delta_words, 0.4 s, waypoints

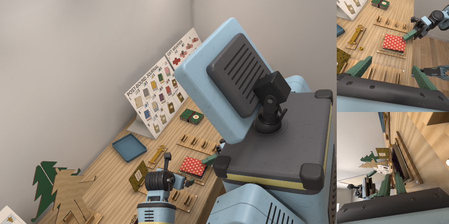R 95 1007 834, -93 20 -30, 17 98 11, 14. L -26 926 702, 32 71 62, 89 -1 -46, 110. Base. Camera 1056, -5 64 77, 100 7 0

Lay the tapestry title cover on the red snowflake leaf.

R right 16 up 3 away 25 tipaway 0 L right 0 B500500500
